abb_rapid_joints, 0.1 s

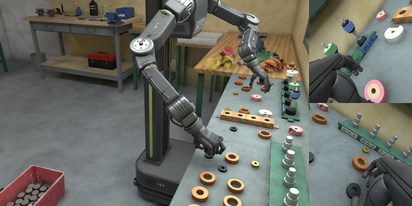R joints -30 59 19 67 108 -43 -46, 331 -603 21, 2 21 -98, 100 -9 0, 26, tips 13 13 91, 13 66 91, 5 36 62, -8 34 56, -18 33 50. L joints 66 19 -104 102 24 -65 83, 457 -41 65, 0 0 -100, -94 35 0, 63, tips 13 -1 104, 20 -77 105, 5 -77 105, -8 -33 55, -18 -33 50. Torso joints 778. Base. Camera 442 -1351 563, -35 83 -43, 92 39 0
T_ROB_R: MoveAbsJ [-29.8,59.1,18.7,66.8,107.9,-43.3,-45.7], vmax, fine, tool0;
T_ROB_R: g_MoveTo 25.8;
T_ROB_R: Set_thumb [13.0,12.6,90.8];
T_ROB_R: Set_index [13.2,65.9,91.3];
T_ROB_R: Set_middle [5.2,36.1,62.3];
T_ROB_R: Set_ring [-8.3,33.8,55.6];
T_ROB_R: Set_little [-18.0,32.7,50.2];
T_ROB_L: MoveAbsJ [66.4,19.1,-104.2,102.1,24.3,-65.1,83.0], vmax, fine, tool0;
T_ROB_L: g_MoveTo 63.0;
T_ROB_L: Set_thumb [12.6,-1.4,104.5];
T_ROB_L: Set_index [19.7,-77.0,105.4];
T_ROB_L: Set_middle [5.4,-77.1,105.1];
T_ROB_L: Set_ring [-8.0,-33.4,55.4];
T_ROB_L: Set_little [-17.9,-32.6,49.9];
Set_torso [778.4];
Set_base [0.0,0.0,0.0];

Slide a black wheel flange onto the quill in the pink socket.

T_ROB_R: MoveAbsJ [-24.6,56.9,15.3,62.3,107.4,-43.6,-49.2], vmax, fine, tool0;
T_ROB_R: g_MoveTo 25.9;
T_ROB_R: Set_thumb [12.9,12.8,90.8];
T_ROB_R: Set_index [12.9,66.2,91.0];
T_ROB_R: Set_middle [5.3,36.1,62.4];
T_ROB_R: Set_little [-17.8,32.7,50.3];
T_ROB_L: g_MoveTo 63.3;
T_ROB_L: Set_thumb [12.6,-1.2,104.5];
T_ROB_L: Set_index [19.5,-77.4,105.4];
T_ROB_L: Set_middle [5.3,-76.8,105.1];
T_ROB_L: Set_ring [-8.0,-33.4,54.9];
T_ROB_L: Set_little [-18.2,-32.9,49.4];
Set_base [-0.2,-0.2,0.0];
